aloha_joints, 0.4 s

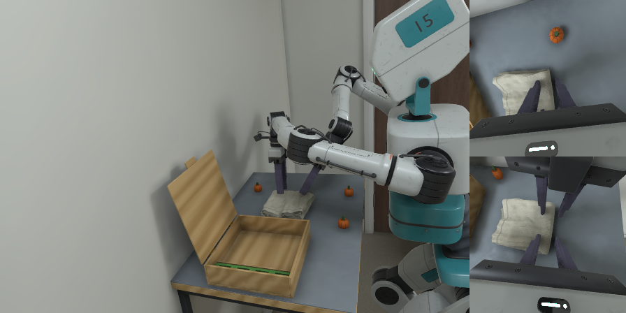R joints 123 20 -111 126 -101 66 110, 419 -22 40, 50 11 -86, 4 -99 -11, 38. L joints 103 -2 -97 61 -77 95 64, 507 -19 36, 0 10 -99, 4 -99 -10, 38. Torso joints 196. Base. Camera 120 1075 609, 43 -83 -34, -90 -41 -14
[1.805, -0.034, -1.698, 1.071, -1.347, 1.661, 1.126, 0.30, 2.151, 0.343, -1.932, 2.207, -1.771, 1.159, 1.912, 0.30, 0.196, 0.000, 0.000, 0.000]

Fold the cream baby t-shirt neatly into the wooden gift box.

[1.794, -0.030, -1.704, 1.079, -1.353, 1.650, 1.129, 0.30, 2.138, 0.339, -1.942, 2.205, -1.791, 1.155, 1.919, 0.30, 0.196, 0.000, 0.000, 0.000]
